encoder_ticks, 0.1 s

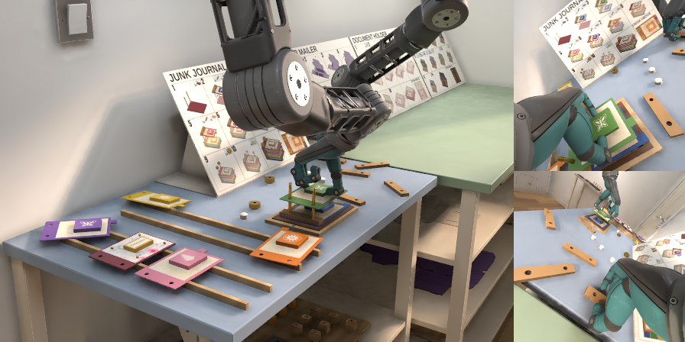R joints 22 43 -50 55 98 -70 -123, 384 -360 1, 0 1 -100, -32 95 1, 17, tips 17 24 107, 17 69 108, 6 44 74, -10 40 66. L joints -20 4 -68 91 -55 -79 94, 151 -69 46, 0 -1 -100, -96 -28 0, 25, tips 17 -19 107, 17 -74 107, 6 -45 63, -10 -42 56. Torso joints 647. Base. Camera -704 787 496, 74 -60 -32, -63 -78 0
2303,2537,1478,2672,3164,1255,646,17,17,24,107,17,69,108,6,44,74,-10,40,66,1820,2094,1273,3082,1423,1146,3118,25,17,-19,107,17,-74,107,6,-45,63,-10,-42,56,647,0,0,2048

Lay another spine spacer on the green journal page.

2306,2526,1477,2653,3161,1255,636,17,17,24,106,17,69,108,6,44,74,-10,40,66,1830,2088,1278,3035,1423,1175,3142,10,16,-24,106,17,-69,106,6,-45,63,-10,-42,56,647,0,0,2048
